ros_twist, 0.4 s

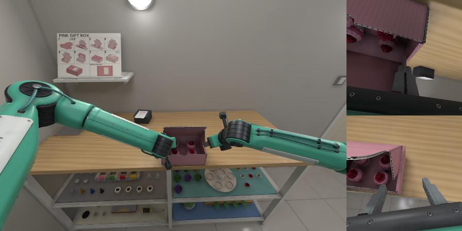R 630 -165 158, 62 15 -77, 33 -94 8, 72. L 655 79 127, 77 7 -63, -13 99 -5, 2. Base. Head 3 30. Camera 146 4 587, 86 5 -50, 5 -100 0

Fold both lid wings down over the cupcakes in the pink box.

right_twist: {linear: {x: 0.030, y: -0.036, z: 0.177}, angular: {x: -0.57, y: 0.59, z: 1.35}}
right_gripper: {position: 0.098}
left_twist: {linear: {x: 0.000, y: -0.001, z: 0.000}, angular: {x: 0.00, y: 0.00, z: 0.00}}
left_gripper: {position: 0.000}
cmd_vel: {linear: {x: 0.000, y: 0.000}, angular: {z: 0.002}}
head: {pan: 0.00, tilt: 0.00}
